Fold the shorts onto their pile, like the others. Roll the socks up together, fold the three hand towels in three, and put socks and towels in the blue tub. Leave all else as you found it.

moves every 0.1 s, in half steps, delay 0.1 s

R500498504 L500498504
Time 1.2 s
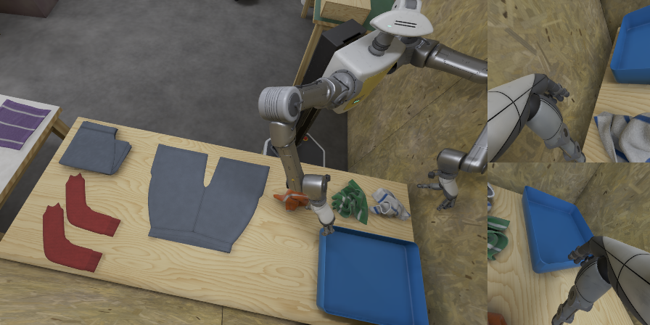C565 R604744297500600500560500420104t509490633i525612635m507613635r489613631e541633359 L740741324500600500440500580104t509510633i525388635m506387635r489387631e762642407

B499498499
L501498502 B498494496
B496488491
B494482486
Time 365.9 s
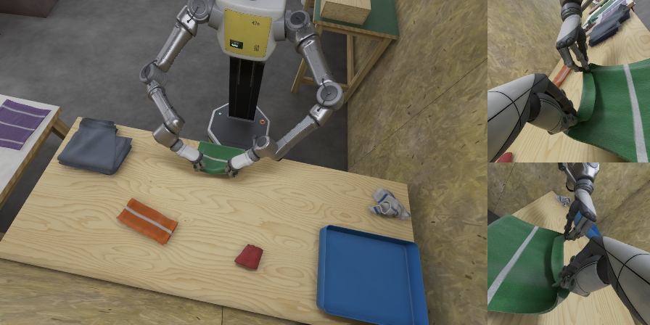C565 R467763359514597478591479465000t518545634i527557637m506559633r488552632e411719460 L509763353480597484590525536000t518455634i524439635m510440637r489447631e608685412

R492518435488500503500t506544473 L488518437487498501500t506457474
R491516443490500502500t506544473 L491514443490498502500t506457473
R494508454492500502500t506544473 L492510455492500502500t506457473
R495502471494500501500t506544473 L495504471494500501500t506457473
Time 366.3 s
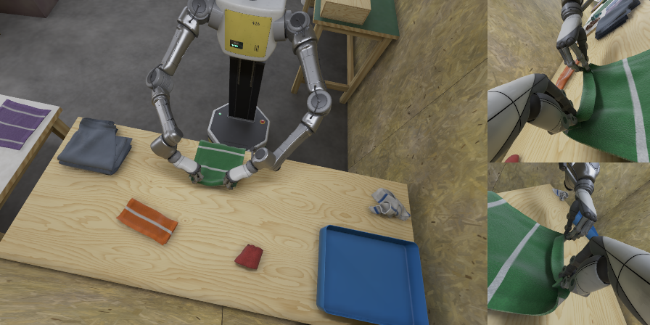C565 R465767347514595473592477467000t518545634i527557637m506559633r488552632e419717453 L508767341479595478590528535000t518455634i524439635m510440637r489447631e602694413

Rt506544473 Lt506457474
R501496502t506544473 L500496500t506457474
Rt506544473 Lt506457474
Rt506544473 Lt506457473
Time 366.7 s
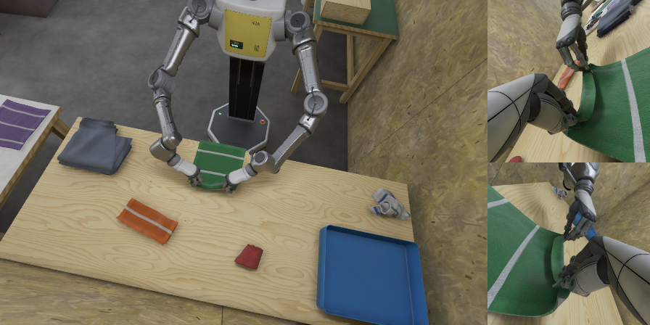C565 R465767344514595471592477468000t518545634i527557637m506559633r488552632e422716451 L507767338479595476590529534000t518455634i524439635m510440637r489447631e600697413

Rt506544473 L501498502498500501500t506457473
Rt506544473 Lt506457473
R501494506t506544473 L501494506500500500500t506457474
R501488513503502501500t506544473 L501486513504500498500t506457474
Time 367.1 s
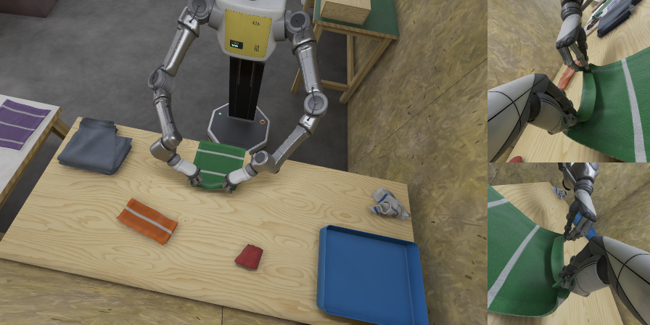C565 R465767344513595471592477468000t518545634i527557637m506559633r488552632e421716451 L507767338478595476590529534000t518455634i524439635m510440637r489447631e600697413

R501482522509502500500t506544473 L502482523508500498500t506457474
R503482534513500499500t506544473 L505482535513500499500t506457473
R505486544514500498500t506544473 L505486544516500497500t506457473
R508496549516500497500t506544473 L507496548516500497500t506457474
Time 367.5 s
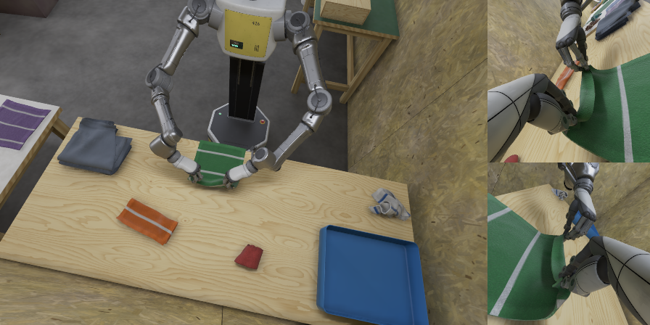C565 R466764349514596477591479465000t518545634i527557637m506559633r488552632e419716452 L508765343480596482590526536000t518455634i524439635m510440637r489447631e602692412

R508506549514500498500t506544473 L508504549514500498500t506457474
R509512547513500499500t506544473 L509512547513500499500t506457474
R508518545513500499500t506544473 L508518545513500499500t506457473
R506524541513500499500t506544473 L506526541512500497500t506457474
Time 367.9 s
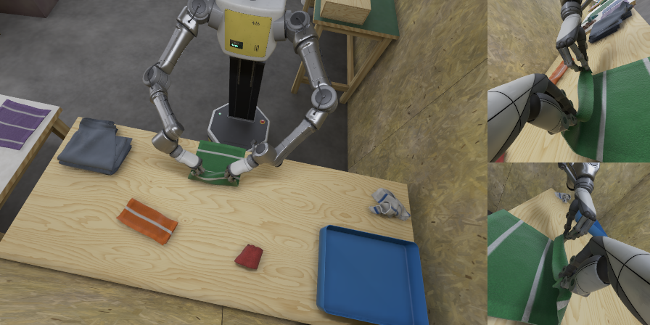C565 R467766360515598487591481463000t518545634i527557637m507559633r488552632e414718457 L509766353481598492590521538000t518455634i524439635m510440637r489447631e605686412

R506532537512500501500t506544473 L504532538511500495500t506457474
R506538532510500502500t506544473 L504536531508500494500t506457474
R505536524510500502500t506544473 L503536525508500494500t506457474
R504532518t506544473 L501530517t506457474
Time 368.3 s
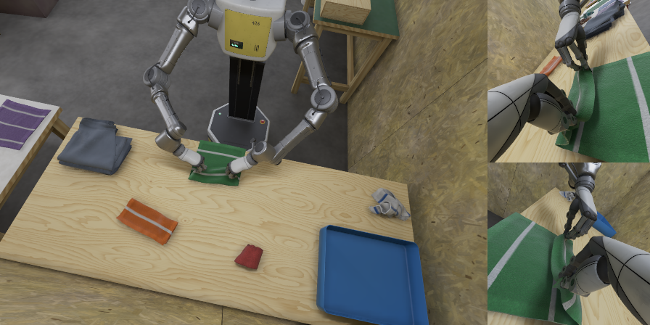C565 R468775368514599496591485461000t518545634i527557637m507559633r488552632e413722461 L511775361485599500591514540000t518455634i524440635m510440637r489447631e605687412

R502520510503498501500t506544473 L501520511504500498500t506457474
R501508506t506544473 Lt506457474
Rt506544473 L502500504t506457474
Rt506544473 Lt506457474
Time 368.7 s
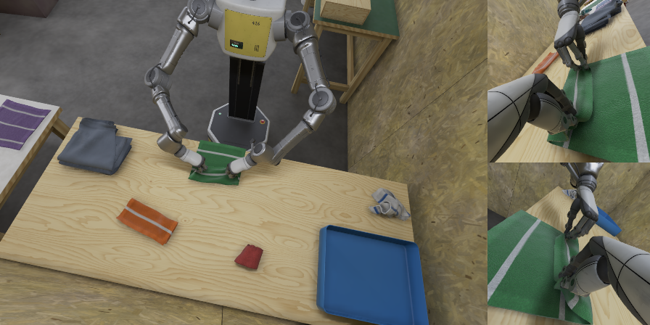C565 R469778369514599497591486462000t518545634i527557637m507559633r488552632e414723461 L511778362486599502591512540000t518455634i524440635m510440637r489447631e604689412

Rt506544473 L501498502t506457474
R501498502t506544473 Lt506457474
Rt506544473 Lt506457474
R503498505501498502500t506544473 L501500502499500498500t506457474
R503500512502496504500t506544473 L501500502500498496500t506457474
R503502516501494506500t506544473 L498502501499496494500t506457474
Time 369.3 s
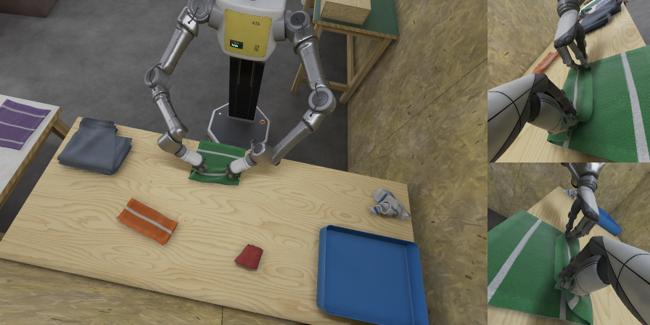C565 R469778369513599498592487463000t518545634i527557637m507559633r488552632e414723461 L511778362487599501591512540000t518455634i524440635m510440637r489447631e604689412

R504504522502490508500t506544473 L498506501500494491500t506457474
R506508522501486511500t506544473 L496508502500494487500t506457474
R508512521501486513500t506544473e507488486 L498510501499494485500t506457474
R507512514501490513500t506544473 L498510501499496487500t506456474
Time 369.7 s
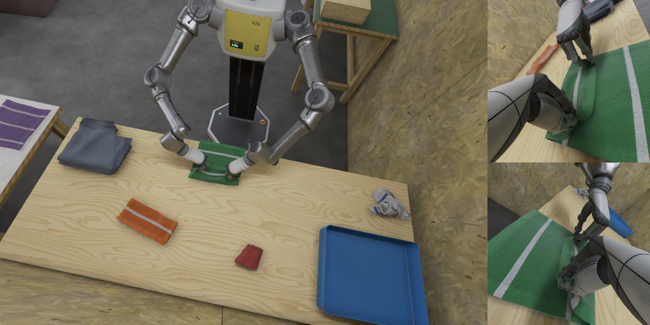C565 R470780374505600499596495471000t518545634i527557637m506559633r488552632e413722461 L511780362495600501590504544000t518455634i524440635m510440637r489447631e596682409

R504510509502496510500t506544473 L499510503498498490500t506456474
Rt506544473 L501506502498500492500t506456474
R501500502502500504500t506544473 Lt506456473
R501500502t506544473 Lt506456473
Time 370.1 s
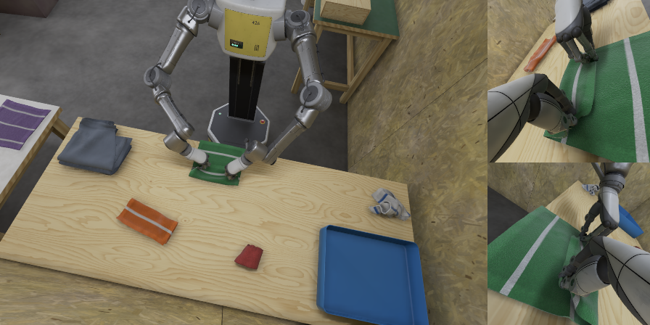C565 R470781375501600500596500473000t518545634i527557637m506559633r488552632e414721460 L510781362500600500590500544000t518455634i524440635m510440637r489447631e592679408

Rt506544473 Lt506456473
R501500502t506544473 Lt506457474
R499500503t504534482i493478490m500497499r500506500 L504502505t504467482i498516493m496513493r499495501
R499502503497500499500t499506495i498500497m500510501r500518501 L504504505499500503500t499495496i500498499m497494499r499486501
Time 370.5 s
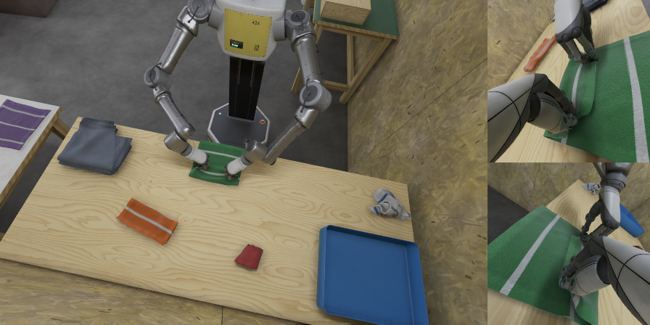C565 R470782375500600501596501473000t518545634i527557637m506559633r488552632e414721459 L511781362501600500590499544000t518455634i524440635m510440637r489447631e592678408

R497502504t496480500i500521501m500518503r500528500 L507504506t496521501i501482501m498482499r500475501
R495500504t496473500i498522498m500520503r501521500 L507504506t496526500i501478501m498480499r500481500
R495498503t495470501i497523498m500516502 L506500504t495529500i501478501m498480498
R495498503t498487500i497517496r500506499 L507498506t498513499i501485499m498486498r500493499
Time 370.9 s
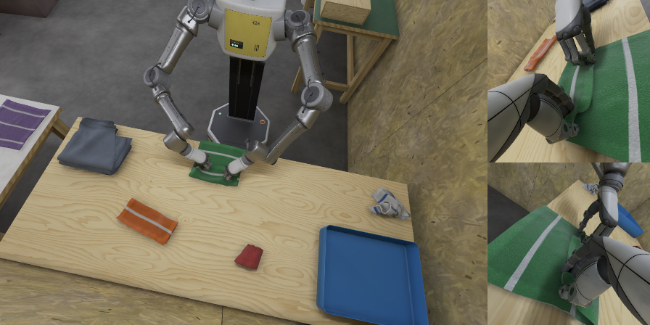C565 R469782375500600500596500473041t514522634i525579635m506579635r489578632e413721460 L512782363500600500590500544042t514478634i525420635m506421635r488423632e594679408

R494498505t500498500i498511498m500505500 L507498506t500502500m499490499
R494498505i500500501m500503500 L506498504m500498500
R495498504i501495502r500501500 L506498504i500499500m501504501
R495498504i501494502 L507498506i500501501
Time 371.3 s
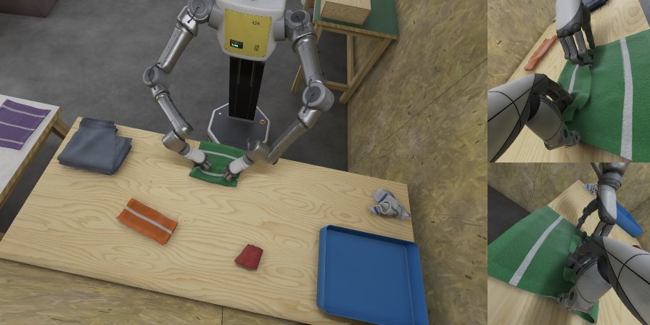C565 R468782375500600500596500473050t513519634i524587634m506584635r488582631e412721461 L513782363500600500590501544052t513481634i525412634m506413634r488418631e595679409

R495498504m500499500 L507498506i500503501m501504501
R493498503i501498500 L505498506i500504501m500503501
R493500503m500498500 L505498506t501492499i499503500m500502500r500502500
R493500503 L507500506t502480496i499509499m500505499
